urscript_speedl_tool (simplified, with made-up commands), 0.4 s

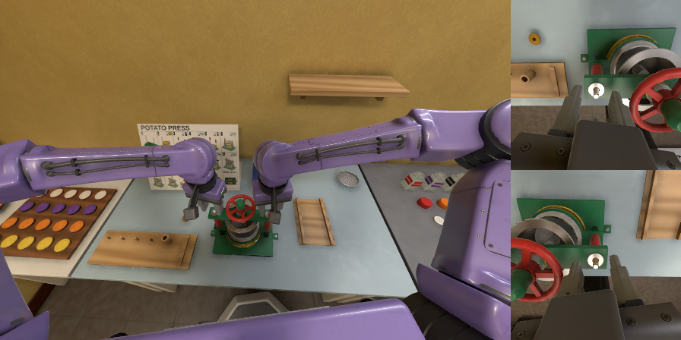R 42 457 245, 1 100 0, 99 -1 16, 38. L -129 458 252, -1 100 0, 97 1 -25, 38. Base. Head -6 49. Camera 670, 0 75 66, 100 0 0

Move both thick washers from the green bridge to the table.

right: speedl(in_tool([0.001, -0.001, 0.027, 0.00, 0.00, 0.00]), a=5)
right: rq_move(152)
left: speedl(in_tool([0.000, 0.000, 0.025, 0.00, 0.00, 0.00]), a=5)
left: rq_move(152)
set_base([0.000, 0.000, 0.000])
set_head([0.00, 0.00])
